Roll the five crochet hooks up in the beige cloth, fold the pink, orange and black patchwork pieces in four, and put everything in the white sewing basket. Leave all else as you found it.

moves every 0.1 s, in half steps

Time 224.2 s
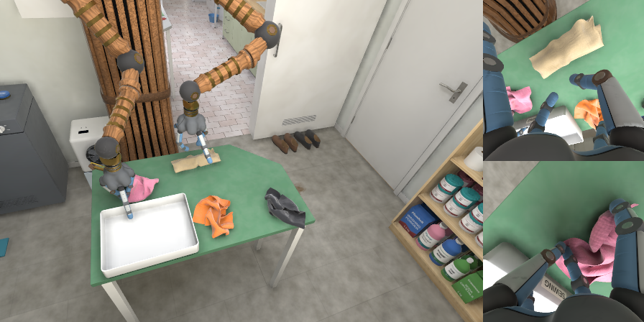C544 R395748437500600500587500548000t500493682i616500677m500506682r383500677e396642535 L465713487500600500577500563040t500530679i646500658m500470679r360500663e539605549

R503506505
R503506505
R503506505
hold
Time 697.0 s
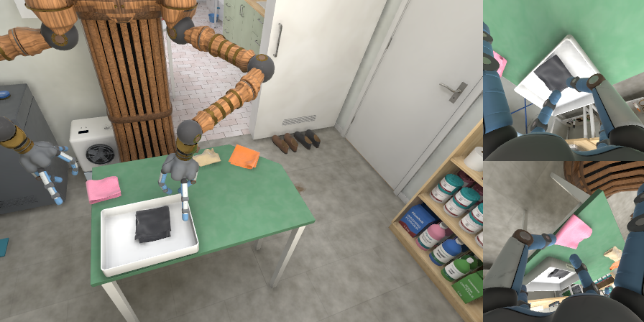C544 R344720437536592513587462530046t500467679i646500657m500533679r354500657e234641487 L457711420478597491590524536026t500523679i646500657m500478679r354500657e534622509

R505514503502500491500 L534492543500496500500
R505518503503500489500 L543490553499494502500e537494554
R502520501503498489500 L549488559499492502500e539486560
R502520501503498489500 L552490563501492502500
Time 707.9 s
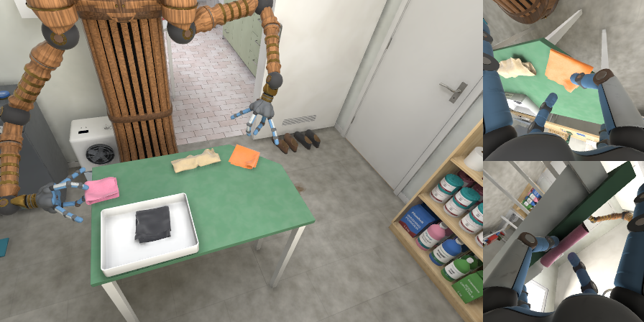C544 R354750440594503533503400503031t500475679i646500657m500526679r354500657e264703508 L538723530472590466557544569045t500532679i646500657m500468679r354500657e539598636

R498506501t500505500m500494500
R498506501t500505500m500494500
R498506501t500505500m500494500
R498506501t500506500m500494500
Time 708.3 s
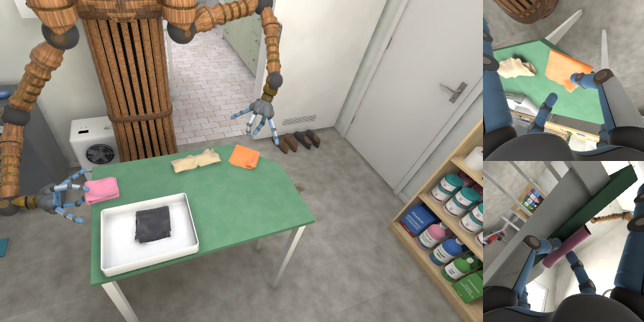C544 R354751440594503533503400503020t500480679i646500657m500520679r354500657e265703507 L538723530472590466557544569045t500532679i646500657m500468679r354500657e539598636

R496504501t500506500m500494500
R496504501t500506499m500493499e498496492
R498506501t500506499m500493499
R498506501t500505500m500493499
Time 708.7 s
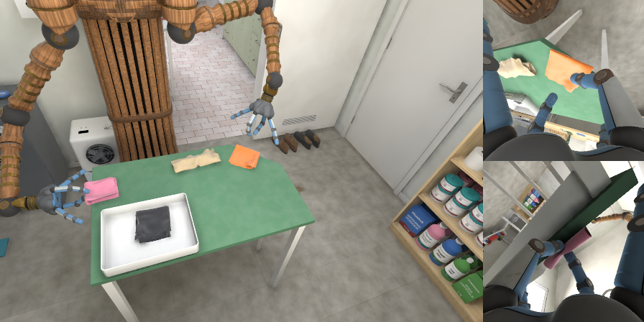C544 R353753439594503533502400503005t500488679i646500657m500513679r354500657e265703506 L538723530472590466557544569045t500532679i646500657m500468679r354500657e539598636

R498506501t500505500m500494499
R498504501t500506499m500491500
R499502502t500507499m500491500
R499502502t500508500
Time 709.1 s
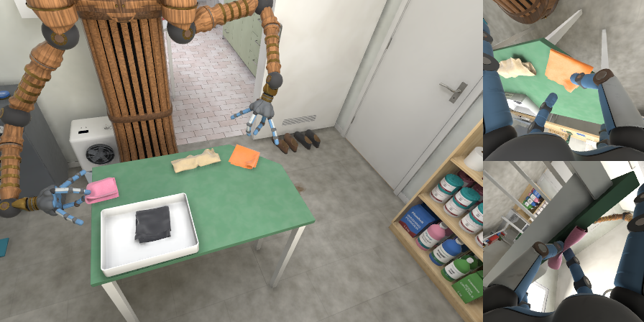C544 R353754439594503533502400503001t500490681i646500657m500511683r354500657e266703506 L538723530472590466557544569045t500532679i646500657m500468679r354500657e539598636

Rt500508498m500489495
Rt500513492i495500504m500477489r504500504
Rt500518487i493500506m500468482r507500506
Rt500520487i492500506m500464480r508500506
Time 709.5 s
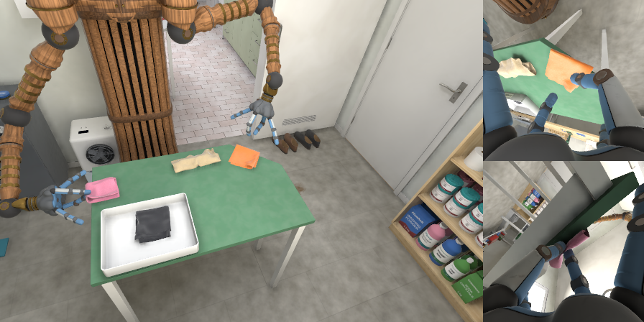C544 R353754439594503533502400503000t500492681i644500659m500512684r356500659e266703506 L538723530472590466557544569045t500532679i646500657m500468679r354500657e539598636

Rt500520487i492500506r508500506
Ri492500506r508500506
Ri492500505r508500505
Ri492500505r508500505
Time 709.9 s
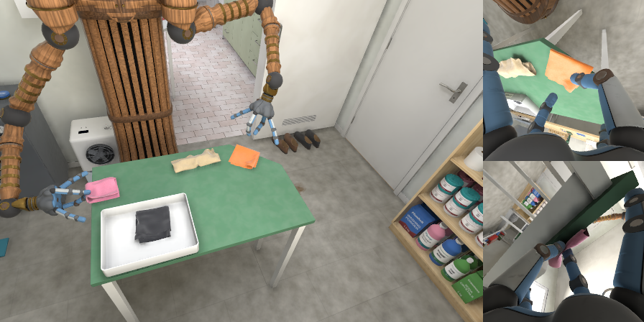C544 R353754439594503533502400503000t500491681i635500666m500510683r366500666e266703506 L538723530472590466557544569045t500532679i646500657m500468679r354500657e539598636

Ri492500505r508500505 L498498501
Ri492500505r508500505
Ri492500505r508500505
Ri491500504r509500504
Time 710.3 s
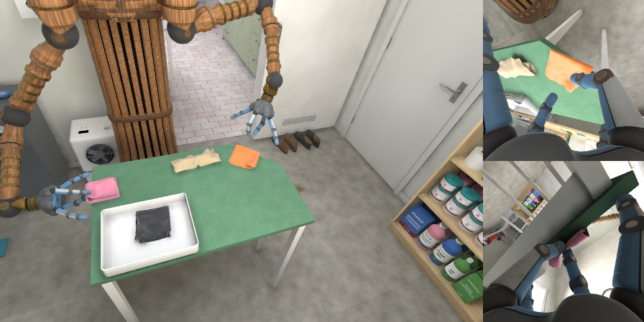C544 R353754439594503533502400503000t500491681i624500673m500510683r376500673e266703506 L538723530472590466557544569045t500532679i646500657m500468679r354500657e539598636

Ri492500504r508500504
R499500502500500506500
R498492501497500511500
R498482501494500516500
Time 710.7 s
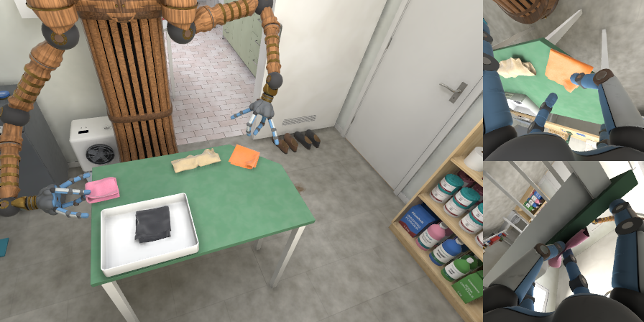C544 R353753439594506533505400503000t500491681i616500677m500509683r384500677e264702507 L538723530472590466557544569045t500532679i646500657m500468679r354500657e539598636

R496474501493500521500
R497468503492500523500e455462508
R501466502490500525500e454458504
R503470503490500525500e457458501
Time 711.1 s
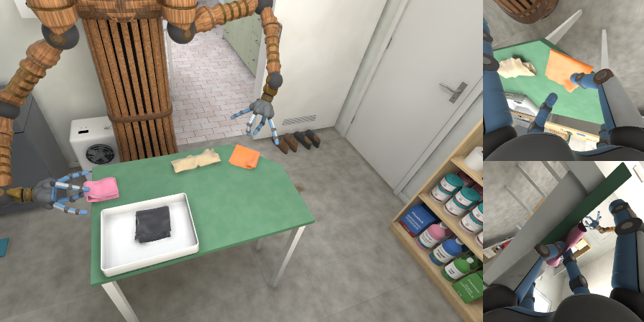C544 R353748439592521532520402509000t500491681i616500677m500509683r384500677e255695509 L538723530472590466557544569045t500532679i646500657m500468679r354500657e539598636

R507472504490500525500
R509472504490500525500
R510472506492500525500
R510472506492500525500
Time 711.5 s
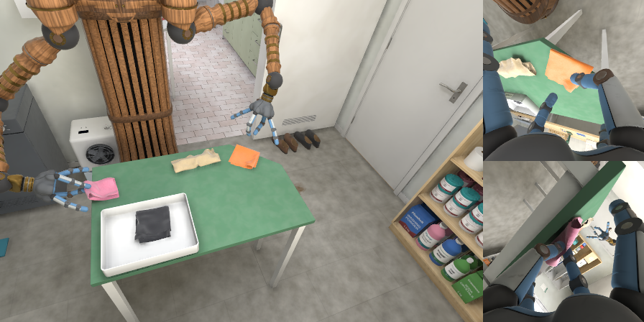C544 R355743440586541530538409516000t500491681i616500677m500509683r384500677e247686508 L538723530472590466557544569045t500532679i646500657m500468679r354500657e539598636

R510474506490500525500
R510474506490500525500e470446475
R512472505490500525500e473442470
R514472507490500525500e480444464
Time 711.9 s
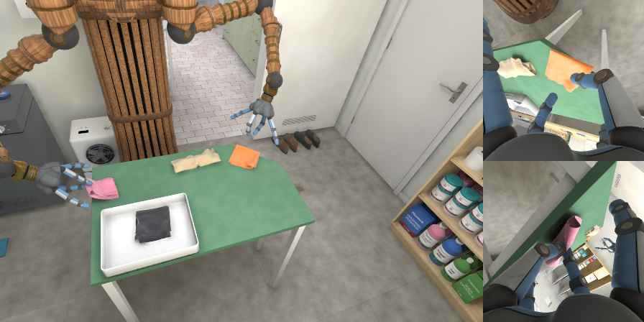C544 R357737441574562526558421522000t500491681i616500677m500509683r384500677e241674502 L538723530472590466557544569045t500532679i646500657m500468679r354500657e539598636

R517474508490500523500e485446460
R519474509492500523500
R521474509492500525500
R521474509490500525500
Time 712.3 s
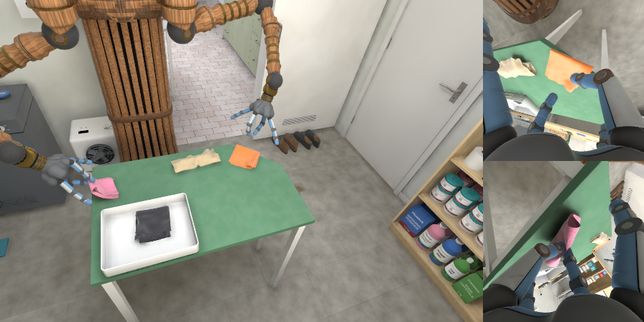C544 R361732442561576522571435527000t500491681i616500677m500509683r384500677e239662492 L538723530472590466557544569045t500532679i646500657m500468679r354500657e539598636

R521474509490500525500
R519476509492500523500
R517480510492500523500
R512484507494500516500
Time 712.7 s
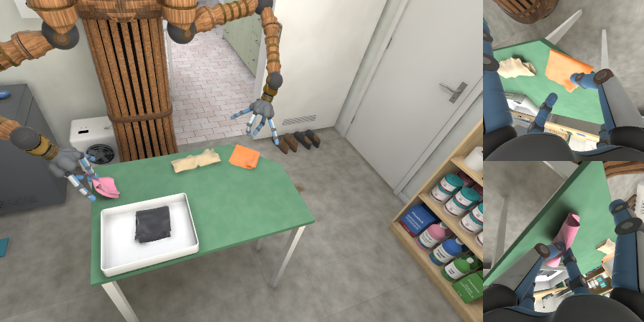C544 R365728444546588516582452531000t500491681i616500677m500509683r384500677e241652480 L538723530472590466557544569045t500532679i646500657m500468679r354500657e539598636

R510488506496500509500
hold
hold
R496500501500500500500
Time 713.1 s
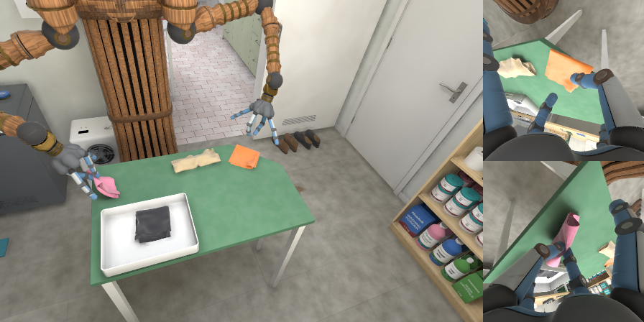C544 R366726444542590514584456531000t500491681i616500677m500509683r384500677e243649477 L538723530472590466557544569045t500532679i646500657m500468679r354500657e539598636

hold
R498498501
R501496502501500502500
R503492503
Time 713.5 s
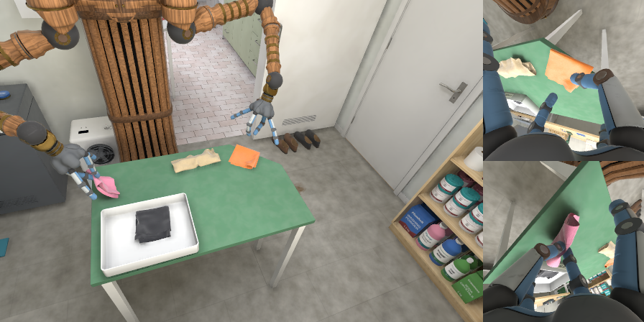C544 R367726444541590515585457531000t500491681i616500677m500509683r384500677e243649476 L538723530472590466557544569045t500532679i646500657m500468679r354500657e539598636

R507488504499500502500
R509482504497500505500e508480477
R512476505498500507500
R516472504498500509500
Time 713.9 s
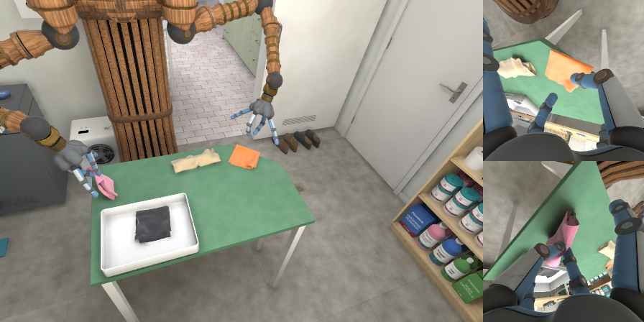C544 R369722445537592513586461532000t500491681i616500677m500509683r384500677e245645472 L538723530472590466557544569045t500532679i646500657m500468679r354500657e539598636

R519468503498500507500
R519468501498500507500
R520468499498498507500
R524466496497498505500
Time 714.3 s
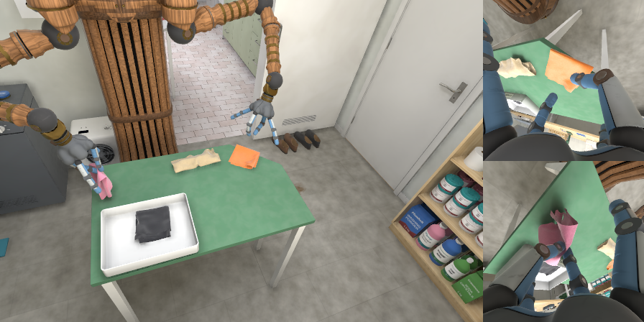C544 R374715444532594512588466533000t500491681i616500677m500509683r384500677e250640464 L538723530472590466557544569045t500532679i646500657m500468679r354500657e539598636

R527464491499500502500
R527464486
R527466486499500502500
R527466486e532474464
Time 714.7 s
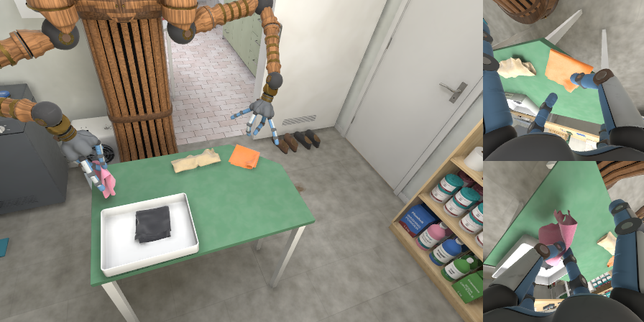C544 R380707441530595511589468533000t500491681i616500677m500509683r384500677e256636456 L538723530472590466557544569045t500532679i646500657m500468679r354500657e539598636

R529466484e534474466
R533468483 Le503494495
R537474482
R538480479
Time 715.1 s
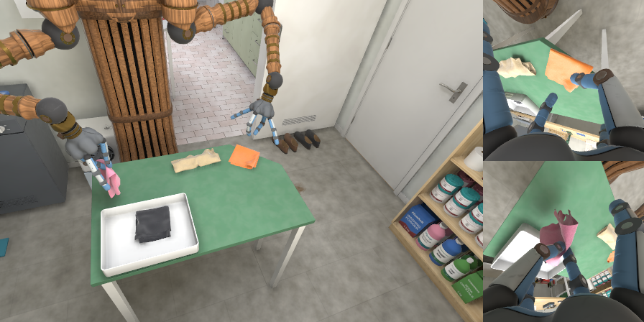C544 R388701437530595511589468533000t500491681i616500677m500509683r384500677e263631449 L538723530472590466557544569045t500532679i646500657m500468679r354500657e539597636

R543486476501500498500
R547488473501502496500
R550490472500502494500
R550492472
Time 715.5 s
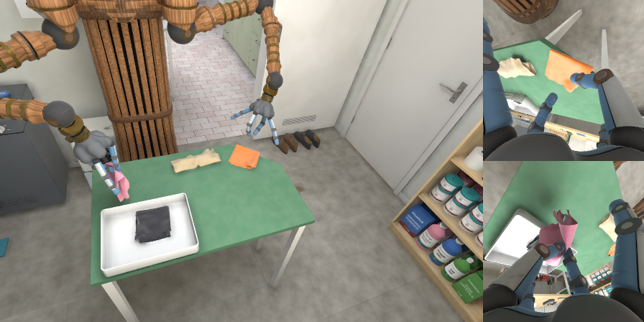C544 R398699432532594511588466532000t500491681i616500677m500509683r384500677e273632443 L538723530472590466557544569045t500532679i646500657m500468679r354500657e539598636

R549494474501500496500
R550494472502500493500e545502475
R550492472e546504477
R550492472501502496500e546504477
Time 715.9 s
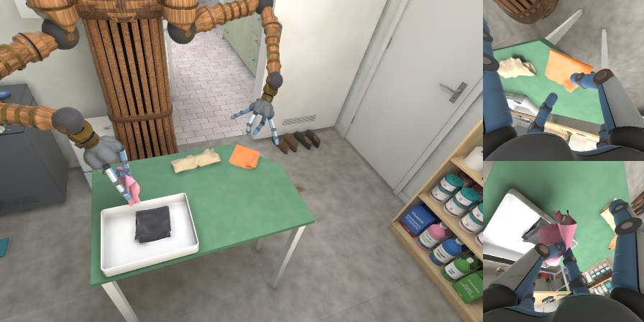C544 R411697425535593513587463532000t500491681i616500677m500509683r384500677e283633437 L538723530472590466557544569045t500532679i646500657m500468679r354500657e539597636

R549494474500502494500
R548496472500502494500
R547496475500502494500
R548500479500500494500
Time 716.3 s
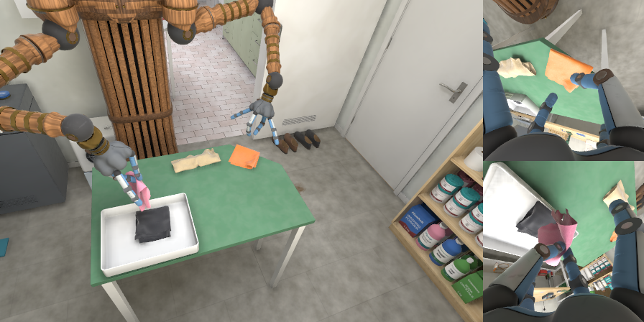C544 R423697419539591514586459530000t500491681i616500677m500509683r384500677e292635433 L538723530472590466557544569045t500532679i646500657m500468679r354500657e539598636

R547504481502500491500
R545506482502500491500e537512490
R545506484502502491500
R545506484502502491500
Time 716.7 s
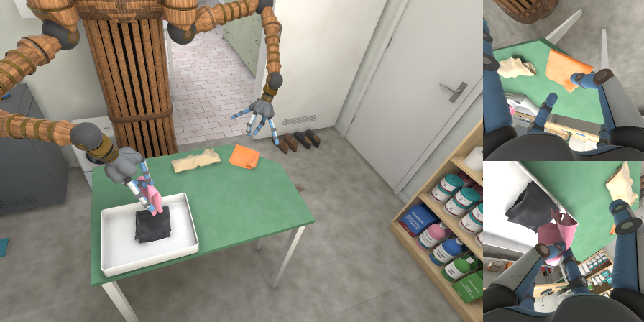C544 R434699415544588516583453529000t500491681i616500677m500509683r384500677e301638431 L538723530472590466557544569045t500532679i646500657m500468679r354500657e539597636

R543508484502500491500
R541508483500500492500
R536506486500500492500
R528504490500500494500
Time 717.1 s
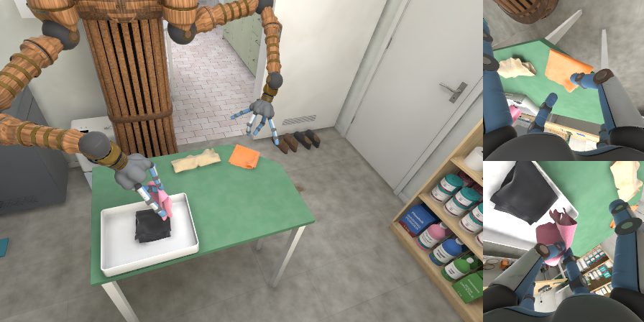C544 R443700411549586518581448529000t500491681i616500677m500509683r384500677e308642430 L538723530472590466557544569045t500532679i646500657m500468679r354500657e539597636

R519502495501502496500
R510500497
R502500499
hold
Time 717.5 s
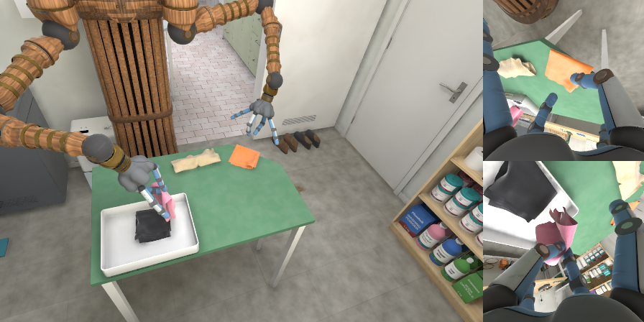C544 R446701410550585518580447528000t500491681i616500677m500509683r384500677e311644430 L538723530472590466557544569045t500532679i646500657m500468679r354500657e539597636

R498498501
hold
hold
hold
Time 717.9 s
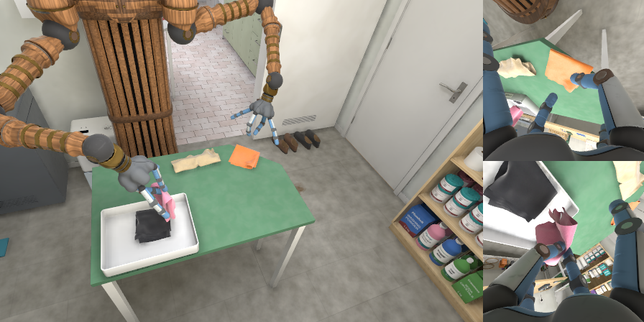C544 R446701410550585517580447528000t500491681i616500677m500509683r384500677e311644430 L538723530472590466557544569045t500532679i646500657m500468679r354500657e539597636

hold
R499502502499500498500
R503508503501500496500
R507514504502500493500e505514503
R512520505504500491500
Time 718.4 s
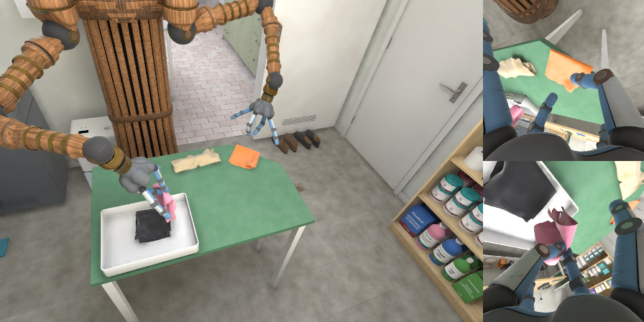C544 R447703411552583518579445528000t500491681i616500677m500509683r384500677e311646431 L538723530472590466557544569045t500532679i646500657m500468679r354500657e539597636

R514526507504500491500
R517528508503500489500
R517526508503500489500
R514526505502500491500
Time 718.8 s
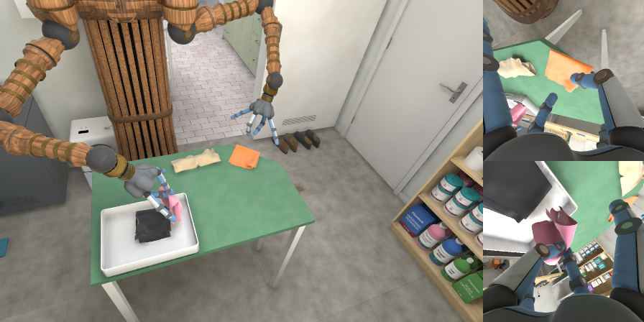C544 R451709412558579521574438526000t500491681i616500677m500509683r384500677e312654433 L538723530472590466557544569045t500532679i646500657m500468679r354500657e539597636

R509526504502500491500
R505526505502500493500
R501524504501502496500
R498522501501502496500e502516506
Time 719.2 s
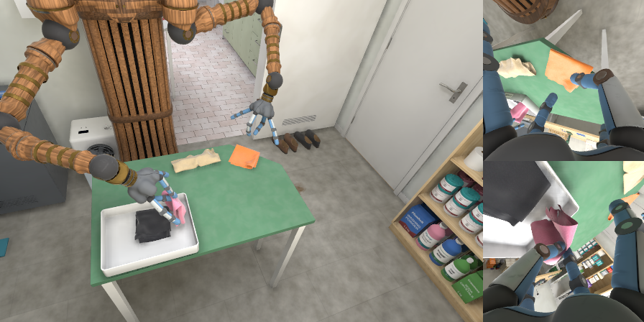C544 R453715413562576522571435525000t500491681i616500677m500509683r384500677e312660435 L538723530472590466557544569045t500532679i646500657m500468679r354500657e539597636

R494522500501500496500e498514507
R489520499501500496500
R485516498501500496500
R480512495501500496500
